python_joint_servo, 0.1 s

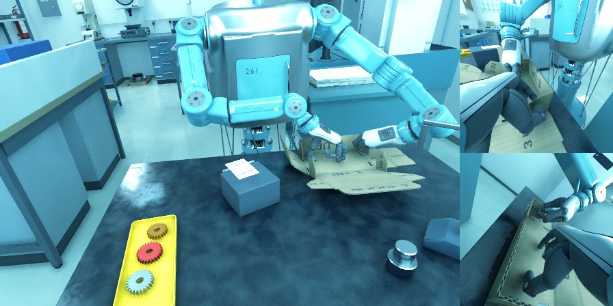R joints 64 7 -83 91 45 -55 15, 419 130 6, 1 2 -100, 36 93 2, 37, tips 14 11 112, 15 84 114, 6 43 75. L joints 57 38 -52 62 104 -108 -61, 399 263 28, -66 4 -75, 8 100 -1, 0, tips 19 -37 106, 19 -51 108, 7 -46 63. Torso joints 245. Base. Camera 1129 -250 477, -87 9 -48, 15 99 -8
right.servo_j([1.113, 0.117, -1.450, 1.585, 0.780, -0.960, 0.258])
right.gripper.move(0.037)
right.move_thumb(0.014, 0.011, 0.112)
right.move_index(0.015, 0.084, 0.114)
right.move_middle(0.006, 0.043, 0.075)
left.servo_j([0.987, 0.662, -0.909, 1.087, 1.823, -1.876, -1.062])
left.gripper.move(0.000)
left.move_thumb(0.019, -0.037, 0.106)
left.move_index(0.019, -0.051, 0.108)
left.move_middle(0.007, -0.046, 0.063)
torso.move(0.245)
base.move(0.000, 0.000, 0.000)

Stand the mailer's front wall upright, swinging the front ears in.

right.servo_j([1.108, 0.111, -1.465, 1.556, 0.791, -0.969, 0.244])
right.gripper.move(0.035)
right.move_thumb(0.014, 0.010, 0.113)
right.move_index(0.017, 0.079, 0.115)
left.servo_j([1.015, 0.645, -0.956, 1.030, 1.827, -1.870, -1.091])
left.gripper.move(0.001)
left.move_thumb(0.020, -0.051, 0.098)
left.move_index(0.022, -0.036, 0.098)
